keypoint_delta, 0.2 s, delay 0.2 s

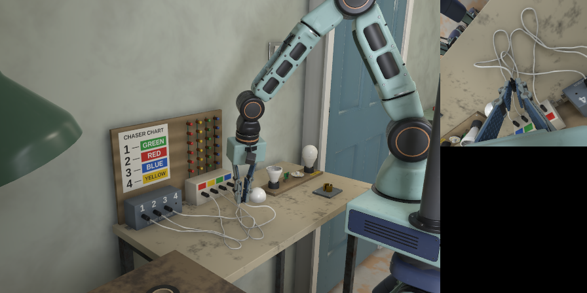R 60 440 1019, -6 98 18, -94 1 -34, 12. Base. Camera 523, 0 27 96, 100 1 0

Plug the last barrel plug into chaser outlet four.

R395505502472499494501499492 B500500500
